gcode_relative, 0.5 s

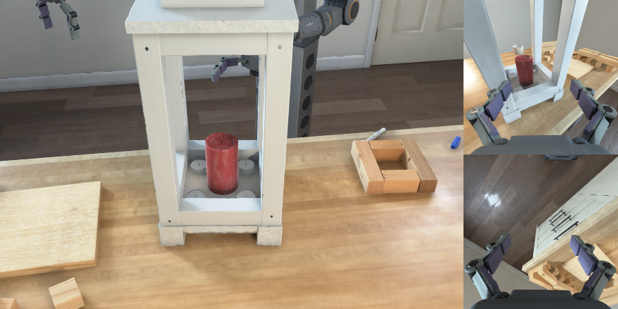R 641 -216 240, 0 0 -100, 0 100 0, 106. L 527 265 198, 97 16 -17, 17 -98 5, 106. Camera 1286 870 736, -62 -50 -60, -62 78 -2

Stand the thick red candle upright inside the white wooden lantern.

M2
